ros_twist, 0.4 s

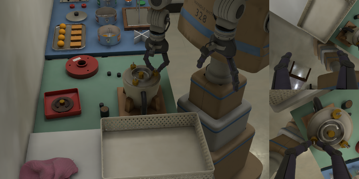R 284 -112 188, 0 -1 -100, 52 -86 0, 12, tips 0 -14 146, 0 14 146. L 332 223 381, 0 0 -100, 0 -100 0, 126, tips 0 75 146, 0 -74 147. Base. Camera 1102 774 1103, -47 -59 -65, -78 63 0

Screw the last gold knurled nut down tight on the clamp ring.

right_twist: {linear: {x: -0.001, y: 0.001, z: 0.000}, angular: {x: 0.01, y: 0.00, z: 2.15}}
right_gripper: {position: 0.012}
right_thumb: {thumb_x: 0.000, thumb_y: 0.000, thumb_z: 0.000}
right_index: {index_x: 0.000, index_y: 0.000, index_z: 0.000}
left_twist: {linear: {x: 0.000, y: 0.001, z: 0.000}, angular: {x: 0.00, y: 0.00, z: 0.00}}
left_gripper: {position: 0.126}
left_thumb: {thumb_x: 0.000, thumb_y: 0.000, thumb_z: 0.000}
left_index: {index_x: 0.000, index_y: 0.000, index_z: 0.000}
cmd_vel: {linear: {x: 0.000, y: 0.000}, angular: {z: 0.000}}
